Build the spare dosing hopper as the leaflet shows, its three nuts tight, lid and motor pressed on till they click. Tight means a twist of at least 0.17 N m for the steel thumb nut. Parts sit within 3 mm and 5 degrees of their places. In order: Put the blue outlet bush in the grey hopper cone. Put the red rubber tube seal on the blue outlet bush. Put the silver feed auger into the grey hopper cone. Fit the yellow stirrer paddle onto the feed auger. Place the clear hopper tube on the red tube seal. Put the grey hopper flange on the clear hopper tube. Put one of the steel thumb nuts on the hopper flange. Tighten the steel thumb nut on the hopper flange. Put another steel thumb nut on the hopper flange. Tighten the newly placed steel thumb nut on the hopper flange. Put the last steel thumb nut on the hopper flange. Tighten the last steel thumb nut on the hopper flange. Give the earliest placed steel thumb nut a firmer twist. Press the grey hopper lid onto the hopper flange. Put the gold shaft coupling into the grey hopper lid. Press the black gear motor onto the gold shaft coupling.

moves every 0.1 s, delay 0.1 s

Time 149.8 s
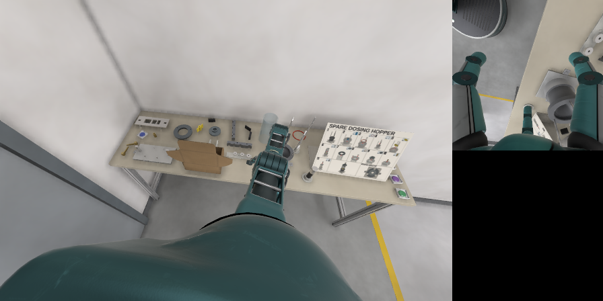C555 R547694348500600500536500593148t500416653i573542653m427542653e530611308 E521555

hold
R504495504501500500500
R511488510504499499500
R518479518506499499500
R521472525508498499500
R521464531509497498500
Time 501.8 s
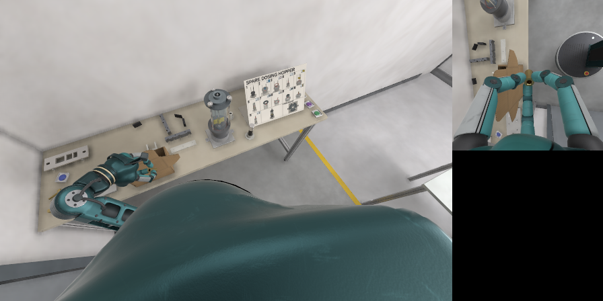C562 R432643308527590536488540409011t500488652i514508651m489507652e463640255 E480562

R528491549496507504500t501509496i487491492m513495493
R527491548496507504500t501509495i487491492m513495493
R528492548496507504500t501509495i487491492m513495493
R528492549496506505500t501509495i487491492m513495493
R528492549497506505500i487491492m513495493
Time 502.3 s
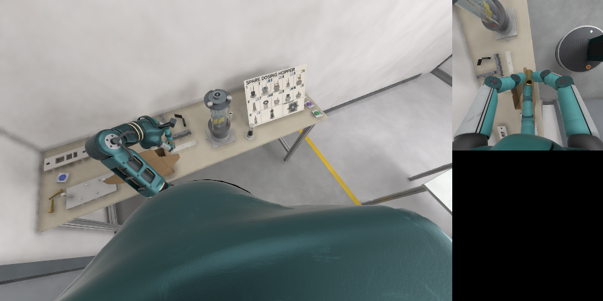C562 R446639333524594524473530408011t500488652i514508651m489507652e464636272 E480562

R529492549497506504500t501509496i487491492m513495493
R529492548496506504500t501509496i487491492m513495493
R529491548496506505500t501509496i487491492m513495493
R529491548497506505500t501509495i487491492m513495493
R530491547497506505500t501509495i487490492m513495493
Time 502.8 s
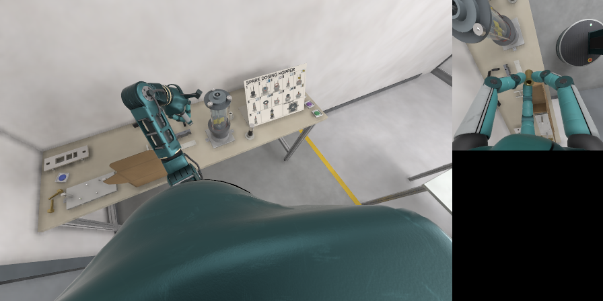C562 R461635359518597514461520410011t500488652i514508651m489507652e468627292 E480562

R530492547497505506500t501509495i487491492m513495493
R530492547496505506500t501509496i488491492m513495493
R530492547497506506500t501509496i488491492m513495493
R531491547497506506500t501509496i487490492m513495493
R530496544497505506500t501509495i487490492m513495493
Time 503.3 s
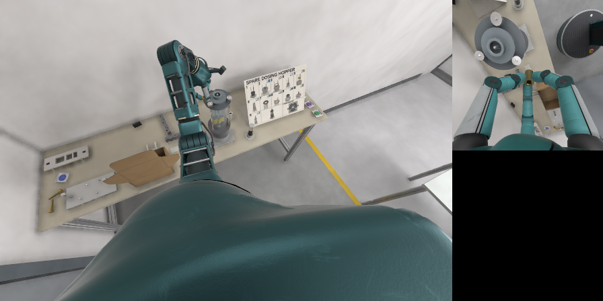C562 R477631384509600505450508414011t500488652i514508651m489507652e477610312 E480562

R528501541498505506500t501509495i487490492m513495493
R519510529499504505500t501509496i487490493m513495494
R508518513t501509496i488491493m513495494
R499518502t501509496i487490492m513495493
R497509499t501509496i487490492m513495493
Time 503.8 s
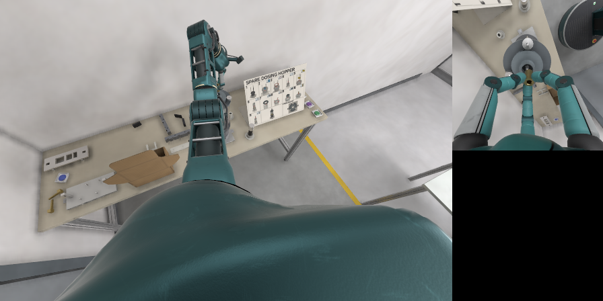C562 R489634400500600499443499418011t500488652i514508651m489507652e486593323 E480562

Rt501509496i487490492m513495493
Rt501509495i487490492m513495493
Rt501509495i487490492m513495493
R500501501t501509495i487490492m513495493
R499502503500500501500t501509496i487490492m513495493
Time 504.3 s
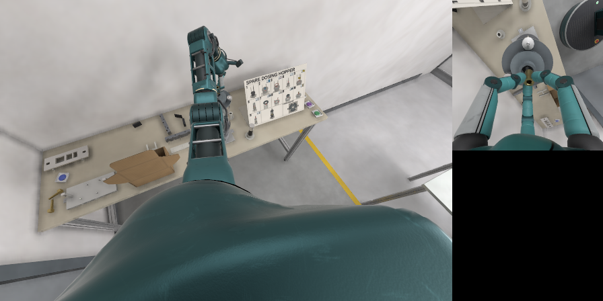C562 R489636401500600500444500417011t500488652i514508651m489507652e486595322 E480562

R498503503500500502500t501509496i487490492m513495493
R499504502t501509496i487490492m513495493
R500505501t501509495i487490492m513495493
R500505500t501509495i487490492m513495493
R500506500t501509495i487490492m513495493
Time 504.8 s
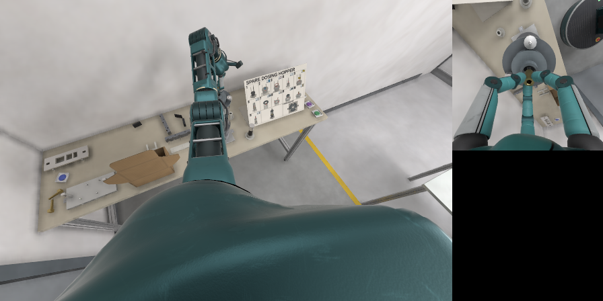C562 R488638402498600500444499417011t500488652i514508651m489507652e486594323 E480562

R500506500t501509496i487490492m513495493
R500506499t501509496i487490492m513495493
R500506499t501509496i487490492m513495493
R500506500t501509495i487490492m513495493
R500505500t501509495i487490492m513495493
